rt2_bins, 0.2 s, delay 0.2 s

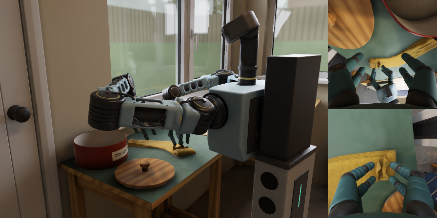R 333 46 48, -36 7 -93, -91 20 37, 31, tips 19 -24 131, 19 24 131, -19 24 131, -19 -23 131. L 384 205 121, -8 -37 -93, 98 -20 -1, 81, tips 19 48 131, 19 -48 131, -19 -48 131, -19 48 131. Base. Camera -448 830 466, 73 -64 -24, -66 -75 -1

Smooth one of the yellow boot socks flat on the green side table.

0 116 131 132 123 102 126 180 128 128 128 128 128 128 128 128 128 128 127 128 128 128 128 128 128 128 70 128 128 128 128 128 128 128 128 128 128 128 128 128 128 128
